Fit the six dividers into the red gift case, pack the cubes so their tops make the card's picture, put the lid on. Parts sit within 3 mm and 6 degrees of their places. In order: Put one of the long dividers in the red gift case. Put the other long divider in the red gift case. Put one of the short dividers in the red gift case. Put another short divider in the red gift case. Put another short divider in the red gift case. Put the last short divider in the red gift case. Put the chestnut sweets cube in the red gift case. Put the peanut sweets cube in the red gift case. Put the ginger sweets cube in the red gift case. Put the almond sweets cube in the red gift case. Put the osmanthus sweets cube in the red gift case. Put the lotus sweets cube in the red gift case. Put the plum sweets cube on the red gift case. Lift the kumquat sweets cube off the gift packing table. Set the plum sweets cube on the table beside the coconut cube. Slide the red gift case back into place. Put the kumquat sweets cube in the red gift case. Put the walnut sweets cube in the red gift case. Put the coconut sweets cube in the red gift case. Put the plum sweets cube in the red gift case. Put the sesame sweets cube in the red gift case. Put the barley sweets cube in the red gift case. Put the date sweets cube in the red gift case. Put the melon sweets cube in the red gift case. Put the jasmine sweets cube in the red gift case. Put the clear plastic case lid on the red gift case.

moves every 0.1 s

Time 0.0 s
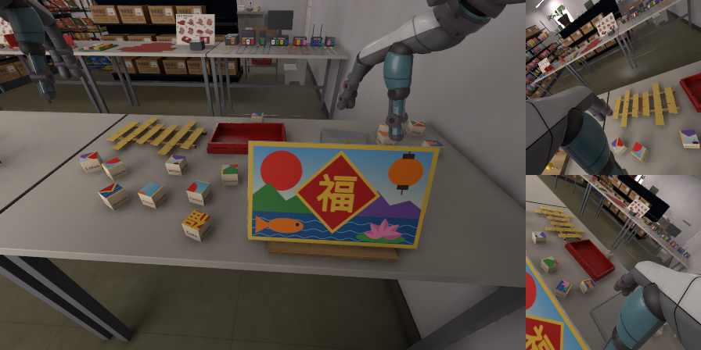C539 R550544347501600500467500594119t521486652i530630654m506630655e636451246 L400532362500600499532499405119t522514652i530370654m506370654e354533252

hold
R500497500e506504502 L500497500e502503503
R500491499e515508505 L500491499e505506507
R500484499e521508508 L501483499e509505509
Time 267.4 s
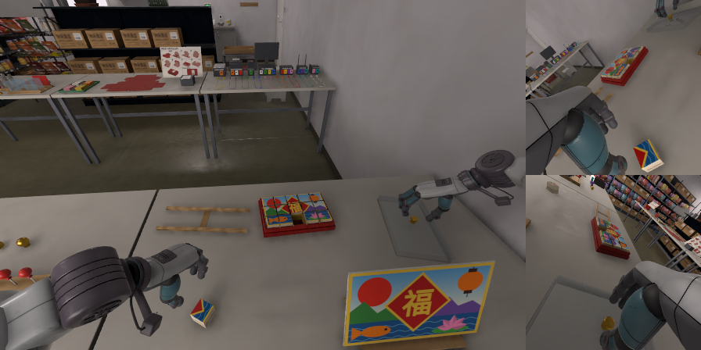C539 R635648376499600500408499540053t521522653i530594655m506594655e668548268 L456640307499600500457500410052t521479653i530406655m505406655e350598219

L525538477499503500500
L514532487
L506525495
L500515499
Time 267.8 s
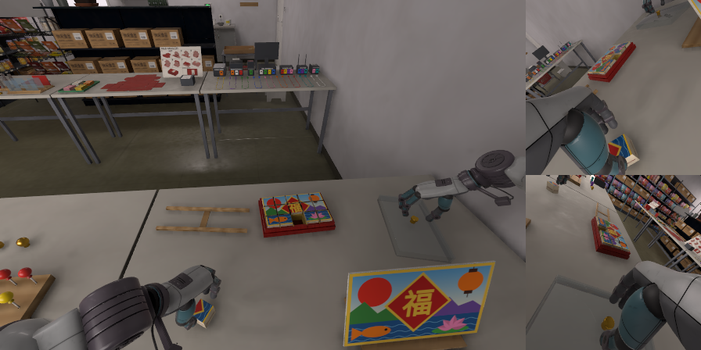C539 R635648376499600500408499540053t521522653i530594655m506594655e667548268 L461651302499600499455499411052t521479653i530406655m505406655e353606215

hold
hold
hold
L500505501
L499510501
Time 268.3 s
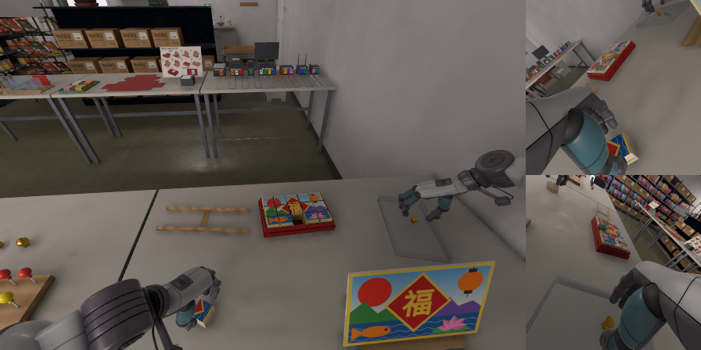C539 R635648376499600500408499540053t521522653i530594655m506594655e668548268 L461652302500600499455499411052t521479653i530406655m505406655e354607215

L499512500500500499500
L500510500
L500509500
L500508500
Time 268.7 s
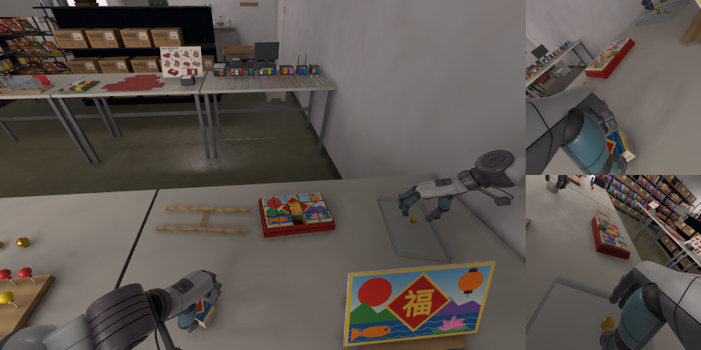C539 R635648376499600500408499540053t521522653i530594655m506594655e668548268 L461657302500600499455500411052t521479653i530406655m505406655e354608213

L500505500
L500502500
hold
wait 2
L500501500t500498500i500503499m501503499
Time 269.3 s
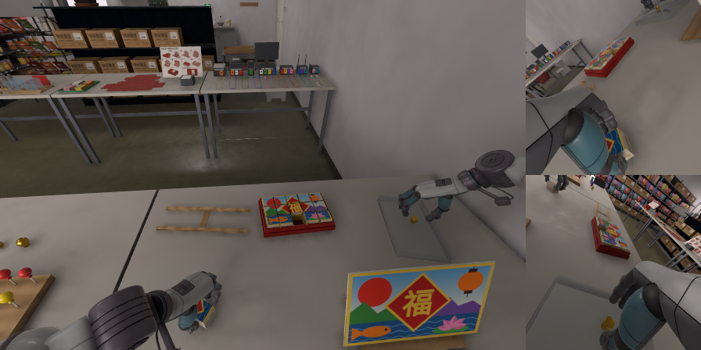C539 R635648376499600500408499540053t521522653i530594655m506594655e668548268 L461659302500600499455500411052t521479653i530406655m505406655e355608212

Lt500495500i500506499m501506499
Li500505500
Lt500496500i500504500m500505500
Lt500496500i500504500m500504500
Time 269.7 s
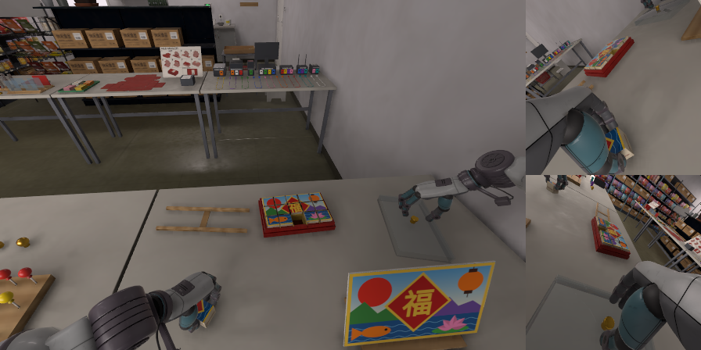C539 R635648376499600500408499540053t521522653i530594655m506594655e668548268 L461659302500600499455500411042t522474653i530412654m506412654e355608212

Lt500501500i500505500m500501500
Lt500498500i500501500
L500499500t500493499i500502500m500501500
L500490500t501488498i500504499m500502499e497494505
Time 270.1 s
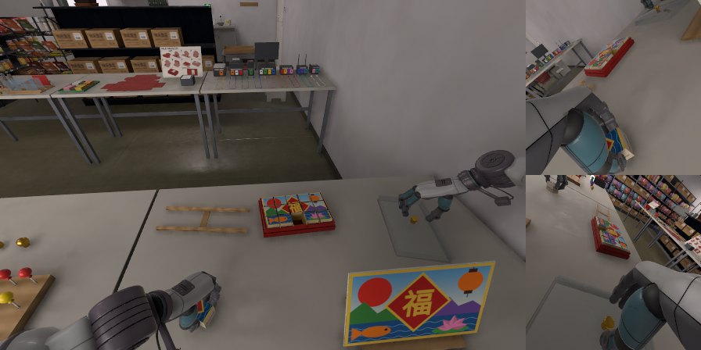C539 R635648376499600500408499540053t521522653i530594655m506594655e668548268 L461659302500600499455500411041t521474653i530413655m506412655e355608212

L501478501m500503499
L504464505500502501500t501489498i499508498m500505499
L511459511500504501500
L524468524500509501500
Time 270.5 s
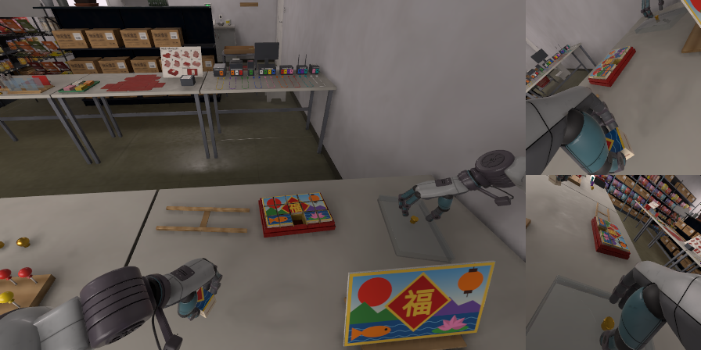C539 R635648376499600500408499540053t521522653i530594655m506594655e668548268 L464645305499600500452500412039t522473653i530413654m506413655e354605219

L537484536500514502500
L544495544500517503500e530507568
L545498546500517503500e533503567
L545499546501517502500e535500562
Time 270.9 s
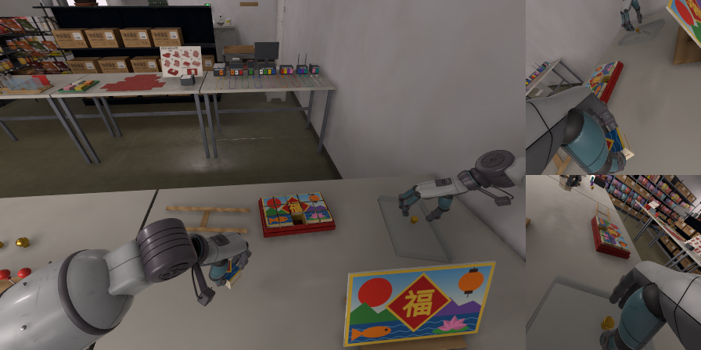C539 R635648376499600500408499540053t521522653i530594655m506594655e668548267 L481642322495600500433497426039t522473653i529413654m506413655e365607244

L545499545501517502500
L545499544501517502500
L545499545501517502500
L545500545501517502500
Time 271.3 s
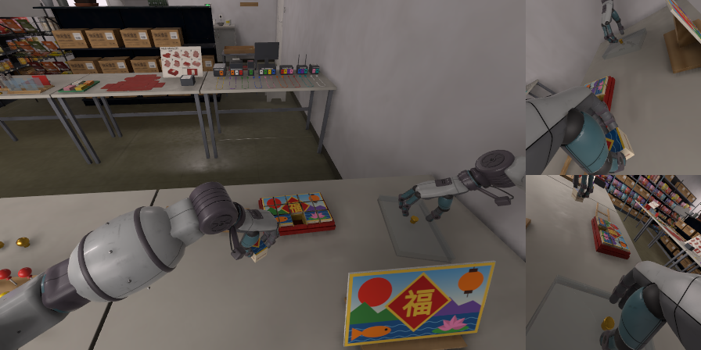C539 R635648376499600500408499540053t521522653i530594655m506594655e668548268 L499642340492600502417495444039t522473653i529413654m506413655e381606268

L544500545501517502500
L544499545501517502500
L544499545501517502500
L545500545501517502500
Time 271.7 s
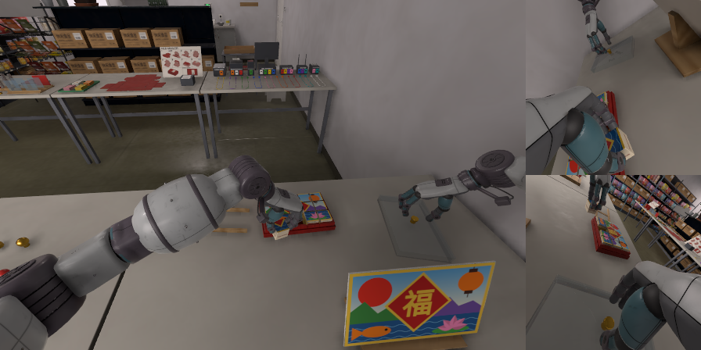C539 R635648376499600500408499540053t521522653i530594655m506594655e668548267 L517642358490599504406492466039t522473653i529413654m506413655e401601287

L544500544501517502500e555481537
L542501542502516502500e555481533
L537504538502514502500
L524513524501509501500
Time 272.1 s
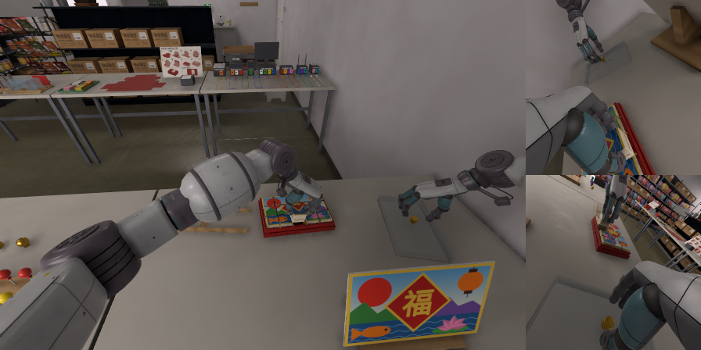C539 R635648376499600500408499540053t521522653i530594655m506594655e667548268 L533644375488599507402489487039t522473653i529413654m506413655e423594300

L510517511
L500514502t499489498i500507499
L498505500501500500500
hold
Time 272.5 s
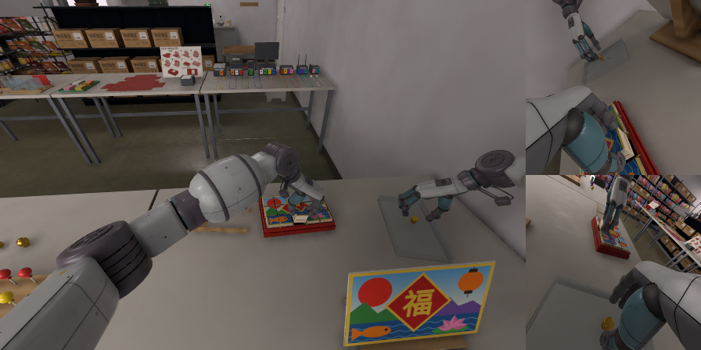C539 R635648376499600500408499540053t521522653i530594655m506594655e668548268 L534647376488599508401489488039t521473653i530413655m506413655e429595301

hold
R501501500
R501502500t500505500i500496500m500496500 L500501500
R501503500t500506500i500494500m500495500 L499501499
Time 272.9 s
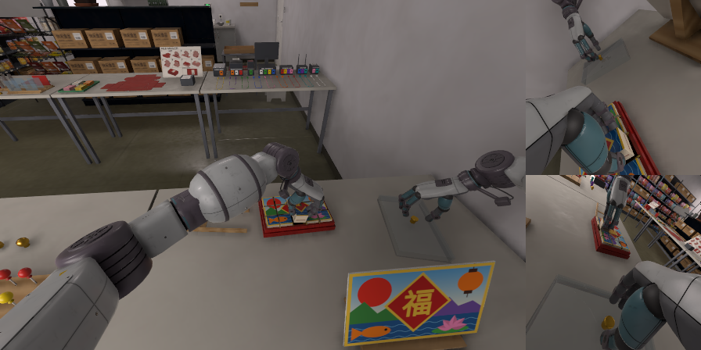C539 R635648376499600500408499540048t521524653i530592655m506592655e667548268 L534648376488599508401489488039t521473653i530413655m506413655e428595301

R501505500t500506500i500494500m500495500 L499502499501500499500
R501506500t500504500i500494500m500495500 L500502499
R501506500t500499500i500498500m500499500 L500504499
R501505500t500503499i500497499m500498499 L501504499
